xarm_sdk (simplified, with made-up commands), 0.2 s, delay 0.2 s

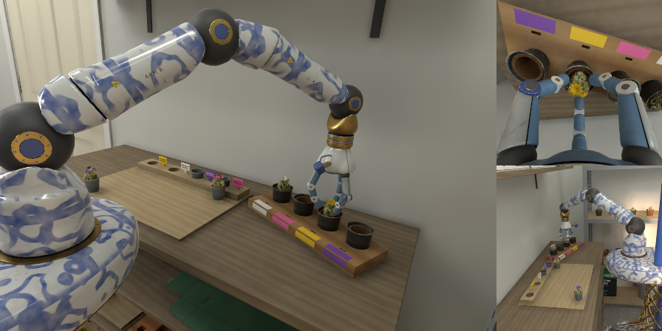R 560 -330 93, -1 -1 -100, 61 79 -1, 36, tips 0 -26 147, 22 13 146, -23 14 147. Base. Camera -167 -523 435, 81 49 -33, 53 -84 5
arm.set_servo_cartesian([559.6, -329.9, 93.5, -179.4, 0.0, 142.3])
arm.set_gripper_position(218)
arm.move_thumb(0.0, -26.2, 147.1)
arm.move_index(22.3, 13.0, 146.5)
arm.move_middle(-23.0, 13.5, 146.9)
base.move(0.0, 0.0, 0.0)

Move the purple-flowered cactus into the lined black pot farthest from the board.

arm.set_servo_cartesian([548.2, -289.5, 128.2, -179.4, 0.0, 142.3])
arm.set_gripper_position(256)
arm.move_thumb(0.0, -29.2, 146.1)
arm.move_index(25.3, 15.0, 146.5)
arm.move_middle(-26.0, 14.5, 146.0)
base.move(0.0, 0.1, 0.0)
